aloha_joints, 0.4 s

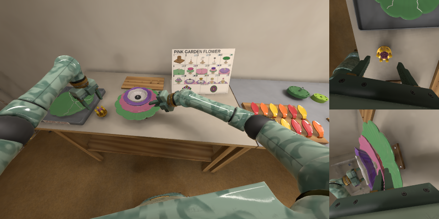R joints 55 30 -65 87 88 -37 72, 569 -10 102, 40 78 -48, -22 -43 -87, 4. L joints 73 26 -51 52 98 -121 117, 615 300 118, 1 -1 -100, 87 -50 2, 76. Torso joints 367. Base. Camera 134 -12 550, 65 -11 -76, -16 -99 0
[1.270, 0.458, -0.883, 0.912, 1.708, -2.104, 2.050, 0.69, 0.955, 0.522, -1.129, 1.516, 1.541, -0.641, 1.261, 0.04, 0.367, 0.000, 0.000, 0.000]

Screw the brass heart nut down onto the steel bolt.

[1.249, 0.443, -0.884, 0.879, 1.662, -2.047, 2.003, 0.69, 0.961, 0.525, -1.134, 1.524, 1.528, -0.650, 1.285, 0.13, 0.367, 0.000, 0.000, 0.000]
